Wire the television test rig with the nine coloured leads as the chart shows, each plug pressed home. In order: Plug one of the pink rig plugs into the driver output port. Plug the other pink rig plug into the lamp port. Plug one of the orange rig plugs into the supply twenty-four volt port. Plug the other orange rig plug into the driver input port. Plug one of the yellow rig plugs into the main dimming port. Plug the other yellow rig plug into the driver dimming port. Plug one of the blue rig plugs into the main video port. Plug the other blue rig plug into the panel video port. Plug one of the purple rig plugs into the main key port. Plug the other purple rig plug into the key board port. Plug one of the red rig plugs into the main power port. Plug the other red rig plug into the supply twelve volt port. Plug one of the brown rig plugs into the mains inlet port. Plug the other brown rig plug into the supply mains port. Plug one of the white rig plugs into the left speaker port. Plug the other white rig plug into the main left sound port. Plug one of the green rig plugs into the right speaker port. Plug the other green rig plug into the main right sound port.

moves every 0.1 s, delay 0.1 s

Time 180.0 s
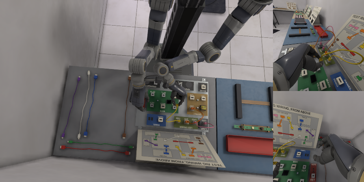C576 R514743293535593486465500406017t515524624i515569625m506543574r490540566l478539560e522753374 L562775300501573432400507506003t516466624i516443626m507455562r490457556l478458551e603744369

L501523501t502480493i504519492
L501515501
L501507501t501484494i501517493
Lt502490497i496511496
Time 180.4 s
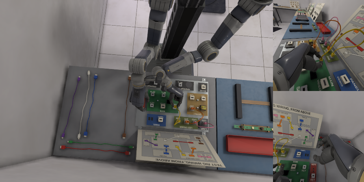C576 R514743293535593486465500406017t515524624i515569625m506543574r490540566l478539560e522753374 L562786300502573431400506503002t516465624i521443626m507455562r490457556l478458551e601743371

Lt504492498i497509497
Li501508498
Li501509497
hold
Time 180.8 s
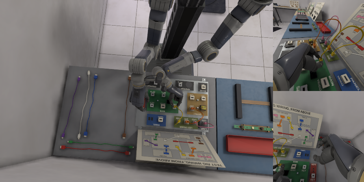C576 R514743293535593487465500406017t515524624i515569625m506543574r490540566l478539560e522753374 L561786300502573432400506503003t517466624i516442626m507455562r490457556l478458551e601743371

R502499501 L502500501
hold
L502499501t499491497
R502499501
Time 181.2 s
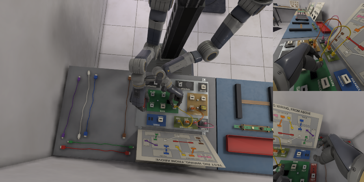C576 R514743293535593486465500406017t515524624i515569625m506543574r490540566l478539560e522753374 L562786300502573432400506504003t517466624i516442626m507455562r490457556l478458551e601743371

hold
hold
L503502501500503496500
L504506501500505492500
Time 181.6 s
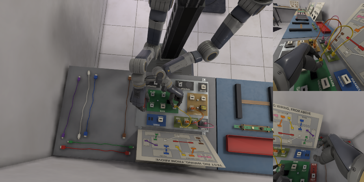C576 R515743293535593486465500406017t515524624i515569625m506543574r490540566l478539560e523753374 L562786300502573432400506504003t516466624i516442626m507455562r490457556l478458551e601744371

L504506501
L501504501499501499500
L499503501
L498502501
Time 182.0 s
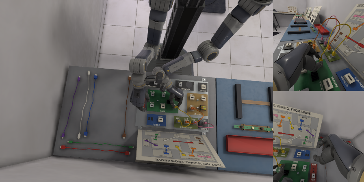C576 R515743293535593486465500406017t515524624i515569625m506543574r490540566l478539560e523753374 L563789300504573431401513508003t516466624i516442626m507455562r490457556l478458551e601744371

L498501501
L499501501i502511496
R501500501 L502501501t500489497i502514496
L504502501t501487496i503515495
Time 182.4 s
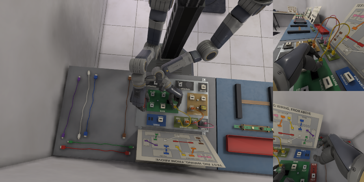C576 R515743293535593486465500406017t515524624i515569625m506543574r490540566l478539560e523753374 L562789300504572431401513508003t516466624i516442626m507455562r490457556l478458551e600743371

Lt501485495i503517494
Lt501483494i503518493
Lt501481493i503520492
hold
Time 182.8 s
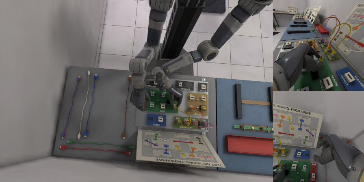C576 R515743293535593486465500406017t515524624i515569625m506543574r490540566l478539560e523753374 L562789300504572431401513508002t516466624i516443626m507455562r490457556l478458551e601744371

R501499501
Li501520491
L502501500
hold
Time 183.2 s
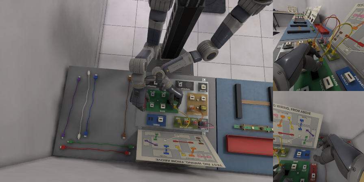C576 R515743293535593486465500406017t515524624i515569625m506543574r490540566l478539560e523753374 L562790300504572431401513508002t516466624i519443626m507455562r490457556l478458551e601744371

hold
L502500501
L502499501
L502498500
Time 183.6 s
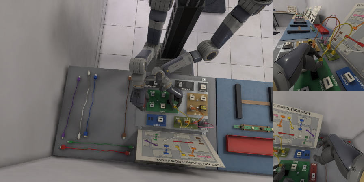C576 R515743293535593486465500406017t515524624i515569625m506543574r490540566l478539560e523753374 L562790300504572431401513508002t516466624i517443626m507455562r490457556l478458551e601744371

L502498500t502484495i501517493
Lt502490497i500511496
Lt502492498i501509497
L501500501
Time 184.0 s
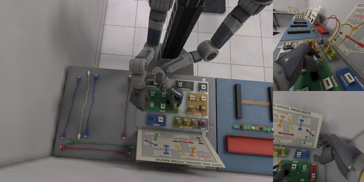C576 R515743293535593486465500406017t515524624i515569625m506543574r490540566l478539560e523753374 L563789300504572431401513508002t516466624i516443626m507455562r490457556l478458551e601744371

L501501501
Lt500491497
L501501501t500490497i502510497
Lt500488497i502512496
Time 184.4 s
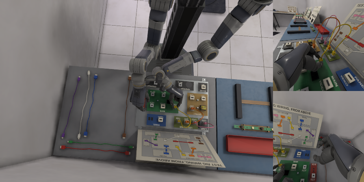C576 R515743293535593486465500406017t515524624i515569625m506543574r490540566l478539560e523753374 L563789300504572431401513508003t517467624i516442626m507455562r490457556l478458551e601744371

L501501501t500486496i502515495
Lt500485495i502517494
Lt500483494i503519493
Lt501481493i504521491
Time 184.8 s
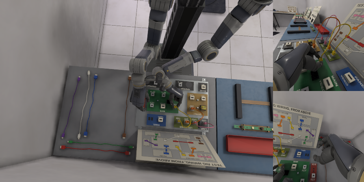C576 R515743293535593486465500406017t515524624i515569625m506543574r490540566l478539560e523753374 L563789300504572431401513508002t517466624i516442626m507455562r490457556l478458551e601744371

L501501500503500499500t502474488i506528486
L501501500508501499500t502472487i505530485
L501501500511501499500t502471487i506530485
L501501499512501498500
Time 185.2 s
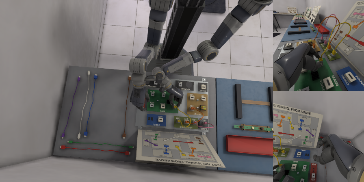C576 R515743293535593486465500406017t515524624i515569625m506543574r490540566l478539560e523753374 L563790300504576435401514509001t517465624i516443626m507455562r490457556l478458551e600743371

L501502499513501498500
L501503500513500499500
L501504501510500499500
hold
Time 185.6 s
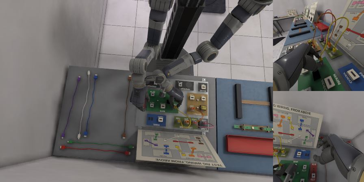C576 R515743293535593486465500406017t515524624i515569625m506543574r490540566l478539560e523753374 L562790300506586449402514513001t517465624i516443626m507455562r490457556l478458551e598740368

L502504502503500500500
hold
hold
L502504503501500501500
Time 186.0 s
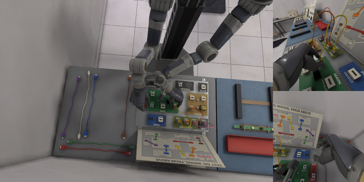C576 R515743293535593486465500406017t515524624i515569625m506543574r490540566l478539560e523753374 L562790300506588453402514513001t517465624i516443626m507455562r490457556l478458551e598739368

L502505503
L502506502501501501500t500472487i506530484
L502507502501501501500
L502508502
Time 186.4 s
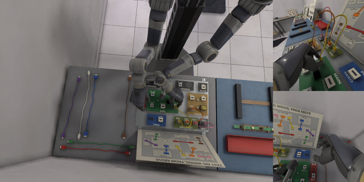C576 R515743293535593486465500406017t515524624i515569625m506543574r490540566l478539560e523753374 L562790300505588453402512514001t518465624i516443626m507455562r490457556l478458551e598740368

L502509502
L502510503
L502511503t499474488i506531484
hold
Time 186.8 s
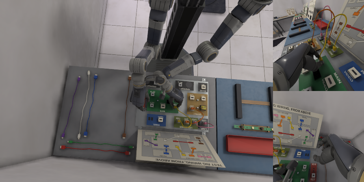C576 R515743293535593486465500406017t515524624i515569625m506543574r490540566l478539560e523753374 L562791300504588453402512514001t518464623i516442626m507455562r490457556l478458551e599740368

hold
hold
R498502503502501503500t500497500i500503500 L502503501t498481493i504523490
R494506507503502505500 L501500501t499494498i501507498
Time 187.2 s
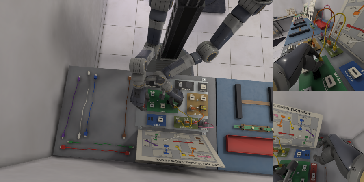C576 R515743293535593487465500406017t515524624i515569625m506543574r490540566l478539560e523753374 L562791300504588453402512514001t518464623i516442626m507455562r490457556l478458551e598740368

R490511512505503508500i500503500 L501500500t500501500i499499500
R487515516507505511500 L501499500t500502500i499498500
R485517519508506513500 L501497501t500503500i499497500
R484518520508506513500 L501492501t500504500i499496499m500500501
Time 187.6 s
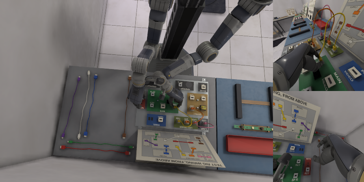C576 R509749299521598493459503409022t515521624i515573625m506543574r490540566l478539560e523754377 L562791300504589454402512514004t517466623i516439626m507455562r490457556l478458551e598740368

R484518519508505513500 L501482501t499513501i499487499m500500502r500500503l500501501
R484518519508505514500 L502473501t499511501i500489499m500501504r500502506l501502505e506499494
R484519519509506514500 L503466500500504501500t498508501m500501506r501504505l501501504
R484520518509506513500 L505463498499508502500m499500506r500502505l501501506
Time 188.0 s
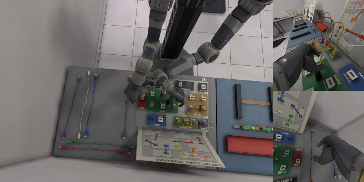C576 R500757307500600505450504413022t515521624i515573625m506543574r490540566l478539560e523757383 L562782300503589454402512515021t516477624i515428625m507455565r490458560l478460554e600740367

R485520518508506513500 L507462497499511503500m499500506r500499503
R484519519508506514500 L508462496499514503500m500501505r500499503l500501504
R484519519508505514500 L509462496498516503500m500500502r500500502l500500502
R484520519508505513500 L509461496498517503500m500500502
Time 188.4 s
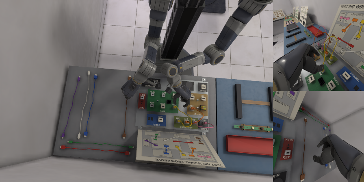C576 R491766316481596518442504419022t515521624i515573625m506543574r490540566l478539560e525759391 L565765298490588453406507533023t515479625i515426625m506456573r490459564l479461559e609744366

R484519518508506513500 L509461496498516503500m500500501r500501501
R485518516508505513500 L509462496498516503500
R489514513506504510500 L508462496498516504500
R494508509503502506500 L508461496499516504500e514497491
